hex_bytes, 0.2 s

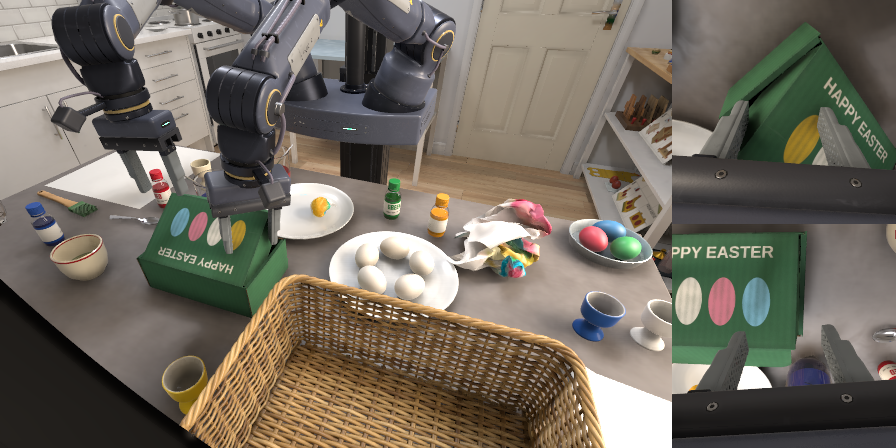R -294 286 503, 8 100 -1, -96 8 27, 64. L -139 343 428, -13 99 5, -90 -10 -43, 60. Base. Camera 454, 0 59 81, 100 1 0

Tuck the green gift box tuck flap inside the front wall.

7C77D87FB7B37ED42369B800800800800800800748800800800
